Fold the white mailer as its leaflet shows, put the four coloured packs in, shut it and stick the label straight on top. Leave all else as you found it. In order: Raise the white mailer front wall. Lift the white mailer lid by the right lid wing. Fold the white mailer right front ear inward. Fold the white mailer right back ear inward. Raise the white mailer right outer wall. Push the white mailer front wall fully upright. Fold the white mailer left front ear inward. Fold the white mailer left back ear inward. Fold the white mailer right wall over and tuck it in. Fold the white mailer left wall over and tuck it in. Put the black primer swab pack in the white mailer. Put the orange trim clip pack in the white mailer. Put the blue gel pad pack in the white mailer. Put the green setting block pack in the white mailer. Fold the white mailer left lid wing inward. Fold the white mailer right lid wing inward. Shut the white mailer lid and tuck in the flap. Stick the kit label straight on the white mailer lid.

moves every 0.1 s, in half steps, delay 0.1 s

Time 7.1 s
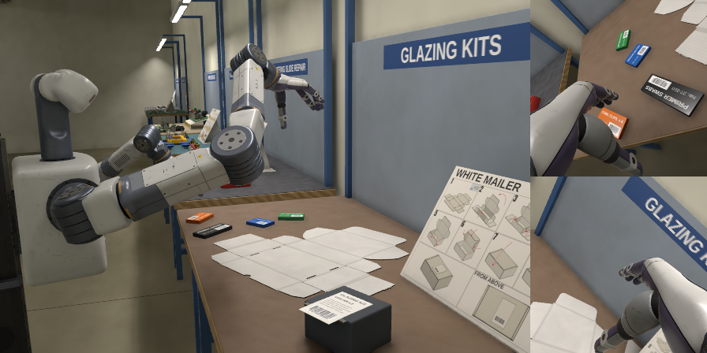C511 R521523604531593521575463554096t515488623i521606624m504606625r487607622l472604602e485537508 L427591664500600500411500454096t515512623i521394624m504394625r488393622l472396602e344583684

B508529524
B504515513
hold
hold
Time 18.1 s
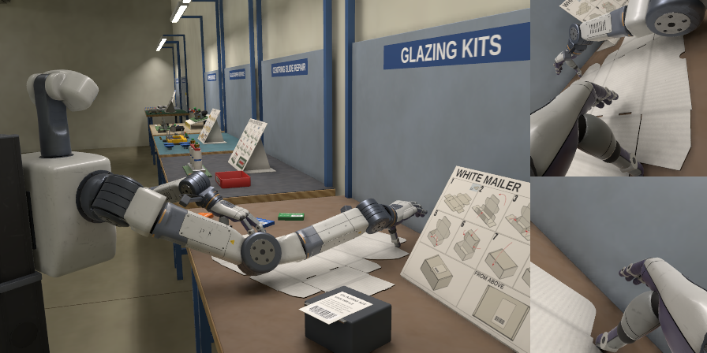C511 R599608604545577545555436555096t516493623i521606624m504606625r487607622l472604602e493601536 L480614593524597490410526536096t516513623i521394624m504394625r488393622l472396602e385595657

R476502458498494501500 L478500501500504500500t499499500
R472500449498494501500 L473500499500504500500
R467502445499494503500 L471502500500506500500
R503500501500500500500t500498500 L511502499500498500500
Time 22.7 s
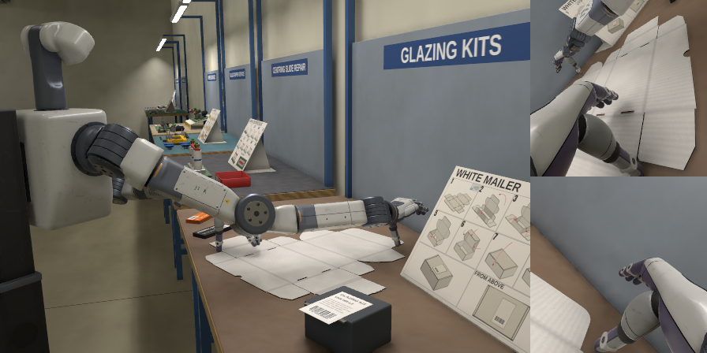C511 R599606600543578545555438555096t515488623i521606624m504606625r487607622l472604602e490578539 L477614593524597490411526538096t515514622i521394624m504394625r488393622l472396602e376581655

hold
Re501488506 L500500500t500498501e499494498
Le499496498
hold
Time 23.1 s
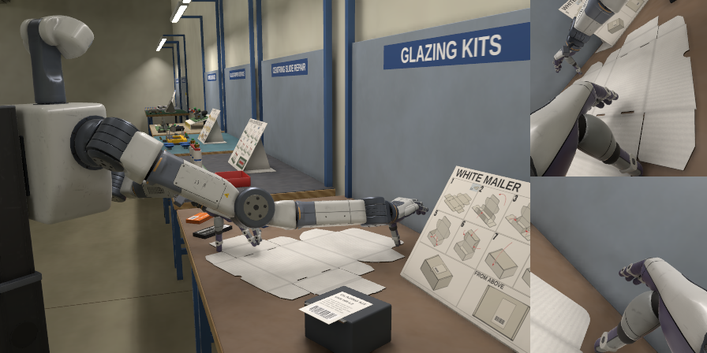C511 R599605601543578545555438555096t515488623i521606624m504606625r487607622l472604602e489574540 L477614593524597490411526538096t515513623i521394624m504394625r488393622l472396602e376579654

hold
hold
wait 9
R499508498 L497500499500504500500
R499516498 L496502495500506500500
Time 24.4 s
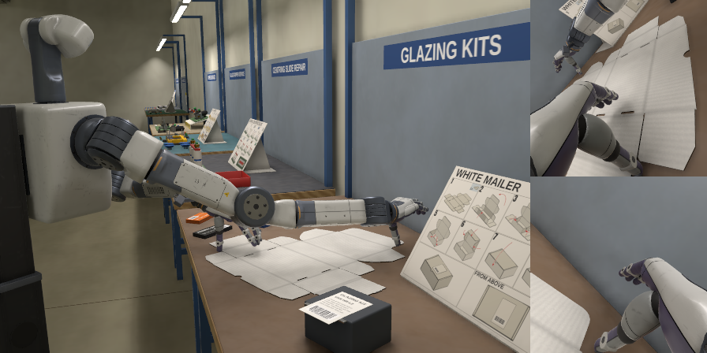C511 R599605600543578545555438555096t515488623i521606624m504606625r487607622l472604602e489573541 L477614593524597490411526538096t515512623i521394624m504394625r488393622l472396602e375579654

R498520496498500501500 Lt500499500
R498516496
R495510498498498501500 L499500498
R492510502 Lt501500499
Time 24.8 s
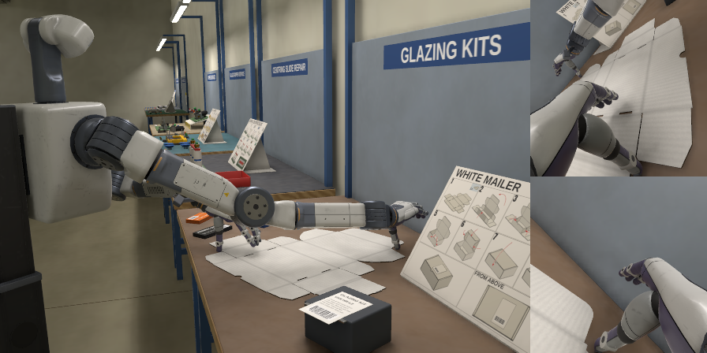C511 R599608600543579544555438556096t516489623i521606624m504606625r487607622l472604602e489573541 L476614592524597489412526540096t515511623i521394624m504394625r488393622l472396602e375578654

R491508504498498501500t500497499 L504500500t500501500
R488508503t501496499 L509500500
R488508494499498503500t502494499 L503500501
R489508485499498503500t503494498 L494500501
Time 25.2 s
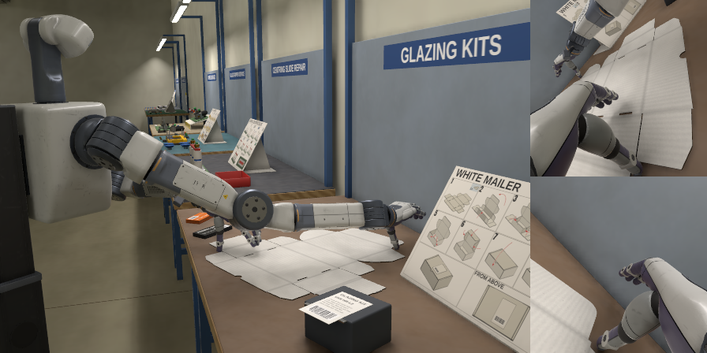C511 R597608600542579544555439557096t513492624i521606624m504606625r487607622l472604602e488575539 L477614592524597489412526540096t515512623i521394624m504394625r488393622l472396602e376578654

R485508474497498504500t503492497 L487502502500502500500
R479508466495496504500t502492497 L485502501
R474508455494494505500 L480500500500504500500
R468508447494494505500t500493498 L476500500500504500500
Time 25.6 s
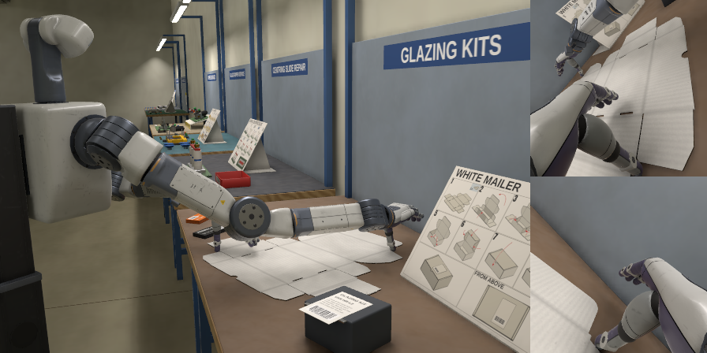C511 R594609595539581543555442560096t516491623i521606624m504606625r487607622l472604602e487579533 L474614592524596489413526541096t515512623i521394624m504394625r488393622l472396602e374579655

R465510444494492507500t500495498 L474500501500506500500
R465510444493492508500t500496499 L476502500
R464510442493492508500t500497499 L478502501500504500500
R462510438492492506500t500498500 L478502500500504500500
